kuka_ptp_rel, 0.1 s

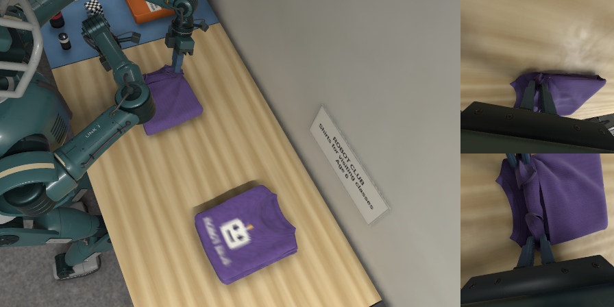R joints 96 -23 -96 78 -97 102 93, 352 151 36, 29 -27 -92, 6 -95 30, 13. L joints 94 36 -97 75 -63 87 -141, 504 160 36, -26 -30 -92, 6 -95 29, 11. Torso joints 257. Base. Camera 252 -684 1134, 25 40 -88, 93 -36 10

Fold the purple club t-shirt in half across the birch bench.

R: PTP_REL {A1 -0.10, A2 0.23, A3 0.28, A4 0.11, A5 0.00, A6 -0.34, A7 -0.01}
R: GRIP(17.2)
L: PTP_REL {A1 0.22, A2 -0.26, A3 -0.15, A4 -0.18, A5 -0.11, A6 0.45, A7 0.24}
L: GRIP(17.6)
